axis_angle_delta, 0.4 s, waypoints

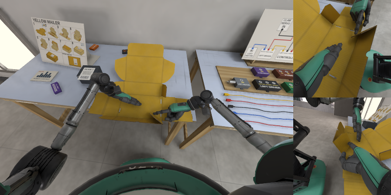R 330 -158 783, -39 29 -87, 40 91 13, 0, tips 33 78 95, 26 145 96, 5 40 64, -10 37 59, -22 37 54. L 390 79 818, -52 7 -85, -53 76 38, 30, tips 55 -104 74, 27 -144 97, 4 -153 101, -15 -144 98, -40 -123 85. Base. Head -5 50. Camera 108 -7 1337, 58 -6 -81, -9 -100 1

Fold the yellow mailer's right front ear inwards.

right position: -0.2 0.6 0.0; rotation: 0.05 0.01 1.00 1.3; gripper: 0.1; thumb: 0.1 0.1 0.0; index: 0.4 -0.2 0.1; middle: 0.0 -0.1 0.0; ring: 0.0 0.0 0.0; little: 0.0 0.0 0.0
left position: -0.8 0.4 -1.2; rotation: 0.57 0.81 -0.12 6.1; gripper: 1.5; middle: -0.5 1.5 1.4; ring: -0.4 0.8 0.8; little: 0.0 0.0 0.1
base: 0.0 0.0 0.0
head: 0.0 -0.3
